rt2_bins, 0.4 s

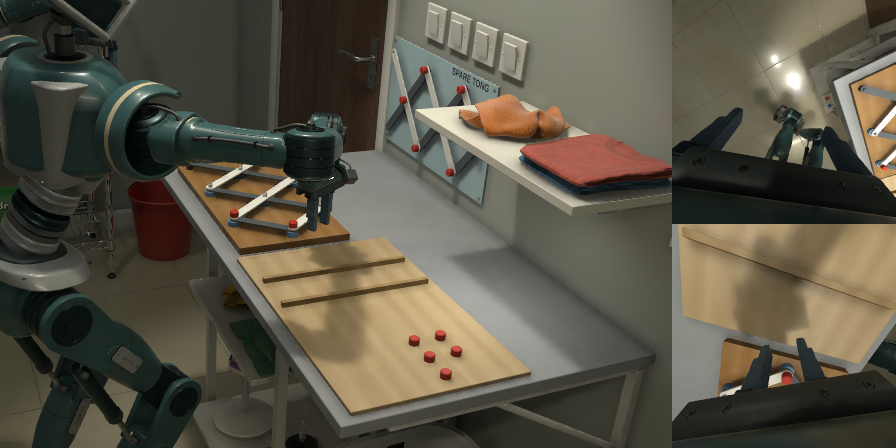R 390 -350 80, 0 1 -100, -100 -9 0, 35. L 331 358 253, 0 0 -100, 42 -91 0, 110. Base. Camera -916 -1443 862, 71 57 -42, 65 -76 7

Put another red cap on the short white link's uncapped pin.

0 108 59 128 127 128 101 174 128 128 128 128 128 128 0 128 128 128
